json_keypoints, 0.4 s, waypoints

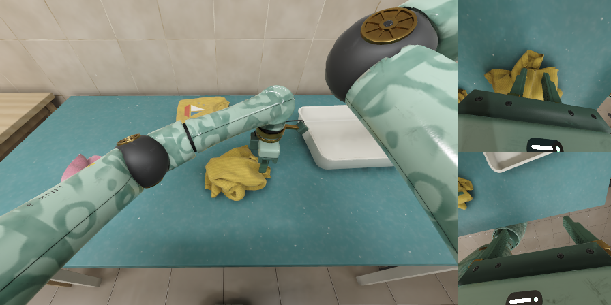R 383 -422 318, 0 0 -100, 0 -100 0, 110. L 519 -101 60, 0 0 -100, -100 8 0, 31. Base. Head 0 49. Camera 187 0 491, 66 0 -75, 0 -100 0
{"right": {"points": [383.2, -421.9, 438.3, 383.1, -356.9, 318.3, 383.1, -486.9, 318.2]}, "left": {"points": [519.2, -100.9, 180.3, 493.5, -99.3, 60.3, 544.5, -103.5, 60.2]}, "base": [0.0, 0.0, 0.000], "head": [-0.001, 0.851]}

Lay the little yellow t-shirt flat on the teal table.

{"right": {"points": [383.2, -421.9, 438.3, 383.2, -356.9, 318.3, 383.2, -486.9, 318.3]}, "left": {"points": [518.6, -101.0, 174.6, 493.1, -99.4, 54.7, 544.0, -103.6, 54.6]}, "base": [-0.1, -0.3, -0.001], "head": [-0.002, 0.851]}
